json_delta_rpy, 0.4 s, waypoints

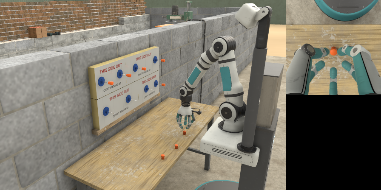R 385 -112 71, 0 0 -100, 81 59 0, 42, tips 0 -29 146, 27 -9 147, 17 23 146, -17 24 146, -28 -9 146. Base. Camera -205 1345 882, 50 -79 -35, -85 -53 -2

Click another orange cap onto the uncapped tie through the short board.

{"arm": {"position": {"x": 1.1, "y": 0.5, "z": -34.0}, "grip": 0.14, "thumb": {"thumb_x": 0.0, "thumb_y": 11.6, "thumb_z": 0.0}, "index": {"index_x": -11.3, "index_y": 3.9, "index_z": 0.1}, "middle": {"middle_x": -6.5, "middle_y": -8.8, "middle_z": 0.0}, "ring": {"ring_x": 7.3, "ring_y": -9.4, "ring_z": 0.1}, "little": {"little_x": 10.7, "little_y": 3.4, "little_z": 0.1}}, "base": {"forward": 0.1, "left": 0.0, "turn_left": 0.0}}
